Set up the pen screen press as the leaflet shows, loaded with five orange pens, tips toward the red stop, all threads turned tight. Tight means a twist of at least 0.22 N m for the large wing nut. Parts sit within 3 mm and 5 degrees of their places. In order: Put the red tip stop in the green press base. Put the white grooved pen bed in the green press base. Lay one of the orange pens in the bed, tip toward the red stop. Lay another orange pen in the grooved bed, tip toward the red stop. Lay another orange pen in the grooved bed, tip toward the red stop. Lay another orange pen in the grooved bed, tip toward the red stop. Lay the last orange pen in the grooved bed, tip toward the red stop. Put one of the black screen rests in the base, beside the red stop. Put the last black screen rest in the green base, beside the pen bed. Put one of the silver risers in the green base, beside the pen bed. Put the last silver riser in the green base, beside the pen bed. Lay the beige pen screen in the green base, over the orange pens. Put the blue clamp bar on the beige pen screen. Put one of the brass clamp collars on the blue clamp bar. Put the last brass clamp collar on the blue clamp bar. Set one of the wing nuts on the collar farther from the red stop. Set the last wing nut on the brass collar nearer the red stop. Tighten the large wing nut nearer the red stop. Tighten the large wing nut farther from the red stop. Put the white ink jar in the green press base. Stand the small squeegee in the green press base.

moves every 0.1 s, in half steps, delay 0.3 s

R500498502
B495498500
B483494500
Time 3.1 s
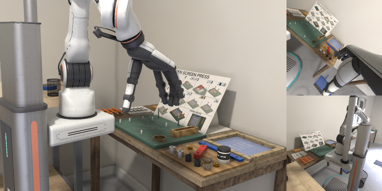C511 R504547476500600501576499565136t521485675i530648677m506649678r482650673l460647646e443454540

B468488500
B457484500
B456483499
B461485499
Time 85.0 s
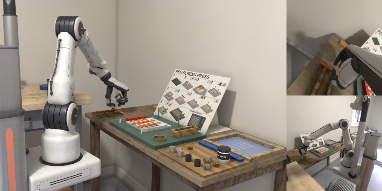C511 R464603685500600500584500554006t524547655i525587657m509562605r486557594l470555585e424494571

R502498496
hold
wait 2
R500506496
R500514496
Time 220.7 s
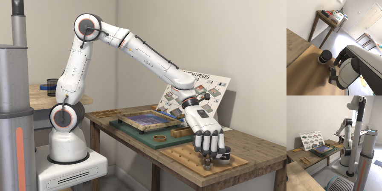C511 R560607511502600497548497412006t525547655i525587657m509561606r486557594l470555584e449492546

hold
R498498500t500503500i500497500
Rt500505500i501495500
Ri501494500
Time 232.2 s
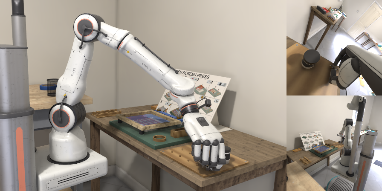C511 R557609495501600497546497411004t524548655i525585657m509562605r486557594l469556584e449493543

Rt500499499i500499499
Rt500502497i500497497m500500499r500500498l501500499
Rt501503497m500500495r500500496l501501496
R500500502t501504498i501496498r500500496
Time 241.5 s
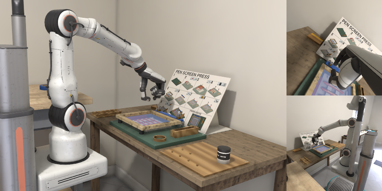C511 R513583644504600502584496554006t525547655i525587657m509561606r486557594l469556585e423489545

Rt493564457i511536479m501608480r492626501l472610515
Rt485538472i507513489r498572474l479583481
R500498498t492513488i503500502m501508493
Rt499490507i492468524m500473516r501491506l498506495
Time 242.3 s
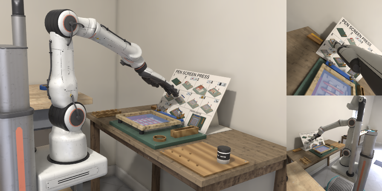C511 R513583644504600502584496554031t583644607i534689652m506704658r476695649l440670625e423489545

Rt473466494l514470446
Rt487487495i500498499m501497490r501498489l505497476
Rt489495495i499503501m501500493r500500492l501500491
R500494498t494498497i500500499r500501494
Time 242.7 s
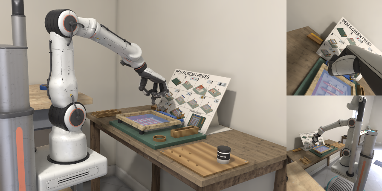C511 R513583644504600502584496554000t546579621i525571678m508563618r485558610l464558610e423489545

R500486498500498500500t497499496
R502480500500492500500t498499498i500500499
R504484502502486498500t498501497i500502501
R506492502504478498500t499502497i500502501
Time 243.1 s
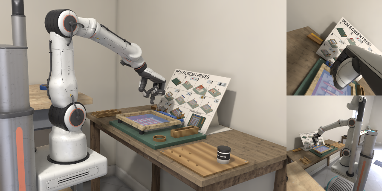C511 R513583644504600502584496554000t532562618i524568677m509562606r486557595l468555585e423489545

R506498502504470498500
R508500503504468496500
R508502503506468496500
R510504503506468498500
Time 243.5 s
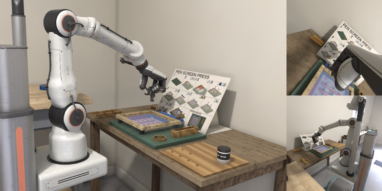C511 R514580644505600503578494563000t530561615i525566676m509562605r486557594l468555585e422489544

R510506501506470498500
R508508503506470498500
R508508503506470500500
R510506503506472500500
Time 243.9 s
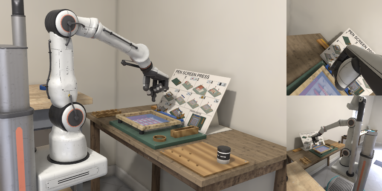C511 R516581646506600507560490580000t530563614i525567677m509562605r486557594l468555585e423489545

R508504501506478500500
R504502500504486500500
hold
hold
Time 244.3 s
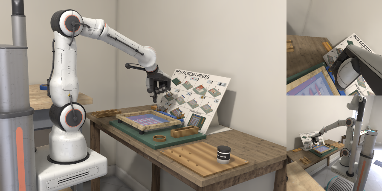C511 R518582647506599512540486590000t530563614i525567677m509562605r486557594l468555585e427489549

R498502498
R498516500
R500528502
R500534500500500498500
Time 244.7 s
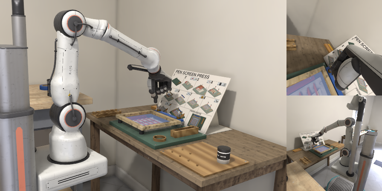C511 R519582647505599514535485593000t530563614i525567677m509562605r486557594l468555585e429489550

R498528502
R495518516
R496510530
R509502535500500500500
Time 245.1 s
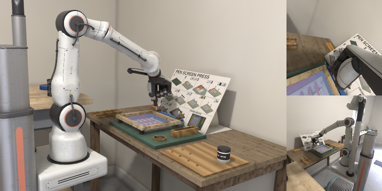C511 R518588648505599514535485593000t530563614i525567677m509562605r486557594l468555585e431490551

R520498531
R533498518i499502501
R540498503
R537498485i499504501
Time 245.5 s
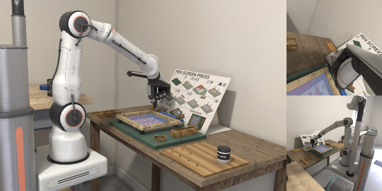C511 R519591653506599514535485593000t530563614i525566676m509562605r486557594l468555585e434490554

R532496472
R517498463
R501498458i499504501
R481498461
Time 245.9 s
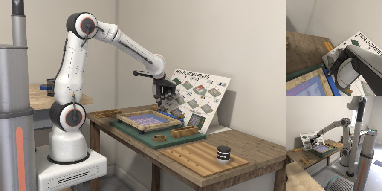C511 R525591655505599514534485593000t530563614i525566676m509562605r486557594l468555585e440491558

R468498472
R461500487
R460500503
R465500521
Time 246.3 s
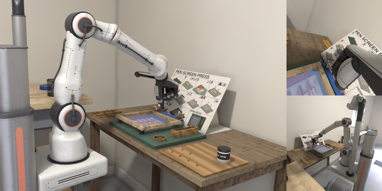C511 R527590647506599515535484592000t530563614i524569677m509562605r486557594l468555585e437490555

R474500532
R491498539i499506502
R511498537
R526498530
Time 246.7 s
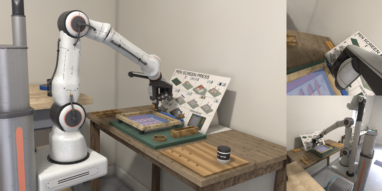C511 R519591647506599515535484592000t530562614i525566676m509562605r486557594l468555585e432490552

R537498517
R540498499
R537498483
R526498470i499500500
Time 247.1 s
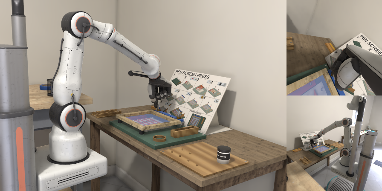C511 R520591655505599514535485593000t530563614i524569677m509562605r486557594l468555585e436490556

R513498461i500498499
R495498458
R481498463i500498499
R466498476i501495499
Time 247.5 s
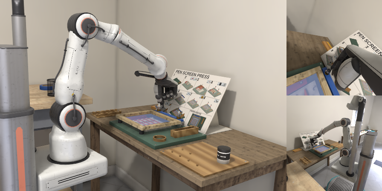C511 R528591653505599514534485593000t530563614i524573678m509562605r486557594l468555585e440491557

R459498489i501493498
R458500507i501492498
R462500525
R477500536i501496499
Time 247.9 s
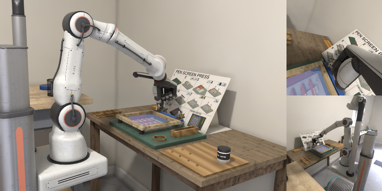C511 R526591646506599515535484592000t530563614i523575679m509562605r486557594l468555585e435490553

R493500541i500499500
R513500535i499502501
R528498528
R537498513i499505502
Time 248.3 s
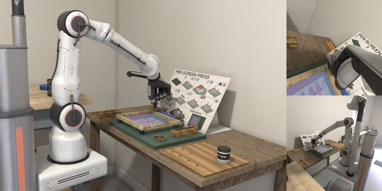C511 R518591650506599514535485592000t530563614i525564676m509562605r486557594l468555585e432490552

R540498499
R537498479i499505502
R528498466i499504501
R509498459
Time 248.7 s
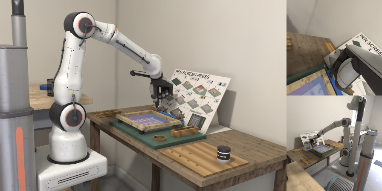C511 R522591656505599514535485593000t530562614i525564676m509562605r486557594l468555585e438491557

R493498458
R477498466i499502501
R464498475
R459500493i500501500
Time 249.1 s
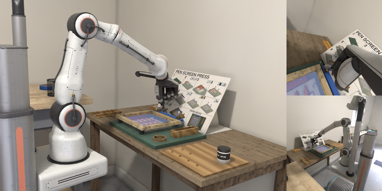C511 R528591651506599514535485593000t530563614i524569677m509562605r486557594l468555585e439491557

R459500509i500498500
R466500529i500498499
R479500538i500501500
R499498540i500499500
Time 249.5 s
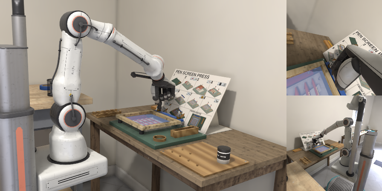C511 R523590645506599515535484592000t530563614i524571678m509562605r486557594l468555585e433490552

R515498535
R530498524
R539498511i499505502
R540498493
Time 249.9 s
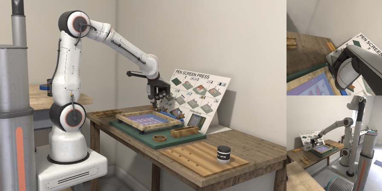C511 R518591652506599514535485593000t530562614i525565676m509562605r486557594l468555585e433490554

R534498477i499505502
R524498466
R507498459
R489498459i499500500
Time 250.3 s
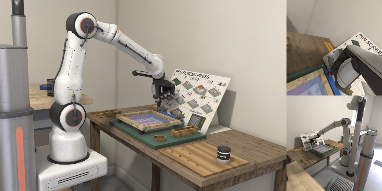C511 R525591655505599514534485593000t530563614i524567677m509562605r486557594l468555585e439491558

R475500466i500499500
R464500481i500499500
R458500495i501496499
R459500515i501495499
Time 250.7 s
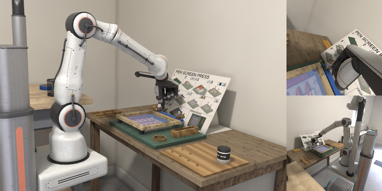C511 R527591648506599515535484593000t530563614i523574679m509562605r486557594l468555585e438490555

R466500531i501495499
R483500539
R499498540i500498499
R513500533i499501500
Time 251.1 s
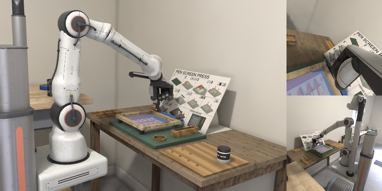C511 R521590646506599515535484592000t530563614i524572678m509562605r486557594l468555585e432490552

R524498522i499502501
R531496512i499502501
R534496503i499503501
R534498493i499507503
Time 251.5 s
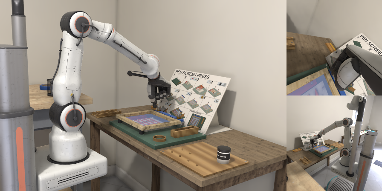C511 R519591654506599514535485593000t530562614i525563675m509562605r486557594l468555585e435490555

R533496486i498511504
R527496486i498509503
R523498486i498510504
Ri498511504
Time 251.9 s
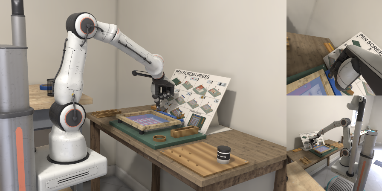C511 R523591656504599514534485593000t530561614i526560674m509562605r486557594l468555585e439491558

hold
R521498490i497514504
R514498497i497515504
R506498502i497513504
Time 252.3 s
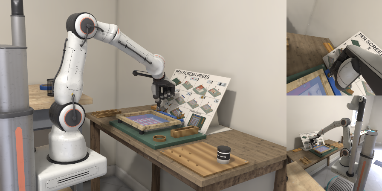C511 R524591656504599515535485592000t530562614i526562675m509562605r486557594l468555585e439491558

R496498502i497513504
R486496501i497511504
R488486499i498506502
R494476496i501494499
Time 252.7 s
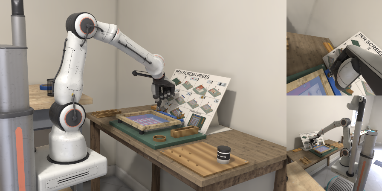C511 R524591656505599514535485592000t530563614i525568676m509562605r486557594l468555585e439491558

R503470488500504500500i501491498
R510472475500512500500i501491498
R519472456500522500500
R524476442500528500500
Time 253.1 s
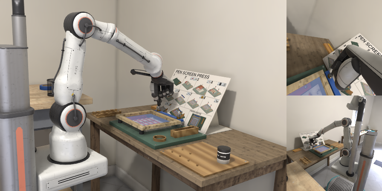C511 R523589656506599514535485592000t530563614i523579680m509562605r486557594l468555585e437490556

R527480434500532500500
R529484430498534500500i500499500
R529488432498536500500
R529492432498536500500i500499500
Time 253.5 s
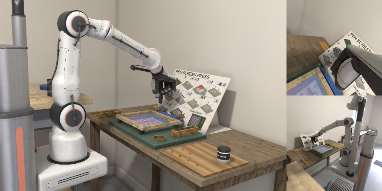C511 R526583648508599514548484586000t530563614i524568677m509562605r486557594l468555585e431490551

R531494432498534500500
R531496430498534498500
R529502434498534498500i500501500
R526508440496530500500
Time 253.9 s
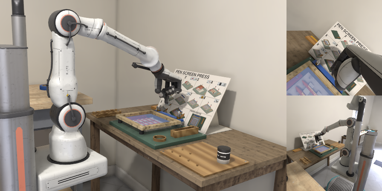C511 R532580633510599512569485571000t530563614i524568677m509562605r486557594l468555585e424489547

R521514456496522500500
R512518473498514498500
R505514488i499502501
hold
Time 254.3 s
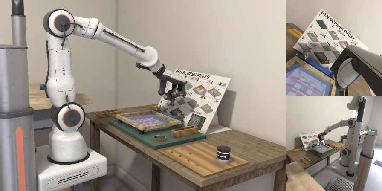C511 R538580619512599509584485552000t530562614i525566676m509562605r486557594l468555585e420489545

Ri500503501
R500498498498500500500
hold
hold
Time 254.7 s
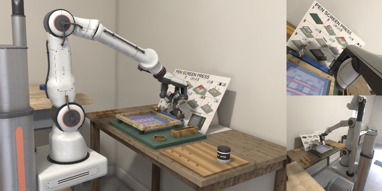C511 R540583616513599508587485547000t530562614i525566676m509562605r486557594l468555585e420489545

R498514500
R498528498
R498534498
R500528500
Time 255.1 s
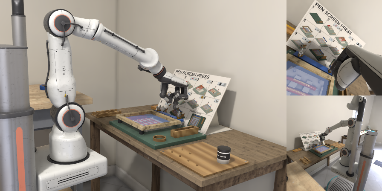C511 R540583616513599507587485547000t530563614i525568677m509562605r486557594l468555585e420489545

R509520513
R520510527
R530504524
R535500509
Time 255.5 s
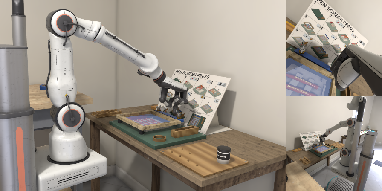C511 R540589616513599507587486547000t530563614i525568677m509562605r486557594l468555585e422489546

R537496491i499500500
R534496475
R521498464i499501500
R505498460500502498500i499503501
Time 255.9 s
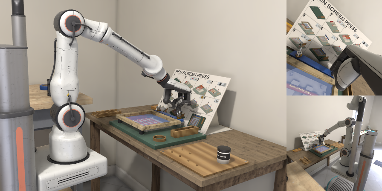C511 R546591620512599506587486547000t530563614i525566676m509562605r486557594l468555585e430489550

R485498461
R471500466i500499500
R462500481i500498499
R460500497i500497499
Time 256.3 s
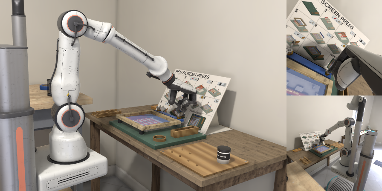C511 R551591614513599507587486547000t530563614i524568677m509562605r486557594l468555585e431489550

R463500515
R472500528
R489500539
R505498542
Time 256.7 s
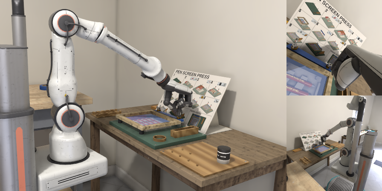C511 R544591610514599507587485546000t530563614i524568677m509562605r486557594l468555585e423489547

R521498535
R532498522
R538498505i499503501
R539498489i499505502
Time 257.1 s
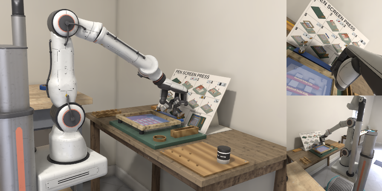C511 R541591617513599506587485546000t530563614i525566676m509562605r486557594l468555585e424489547

R530500474
R517500463i499505501
R501498458
R485498461
